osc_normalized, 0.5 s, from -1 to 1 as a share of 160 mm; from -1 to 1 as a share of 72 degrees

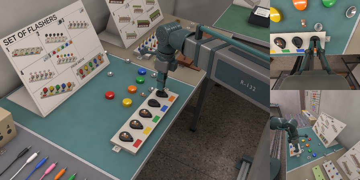R 542 -213 57, 0 0 -100, 0 -100 0, 6. Camera 213 649 771, 35 -69 -63, -86 -50 6

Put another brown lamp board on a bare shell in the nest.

[0.000, -0.001, -0.098, 0.000, 0.001, -0.009, 1.00]
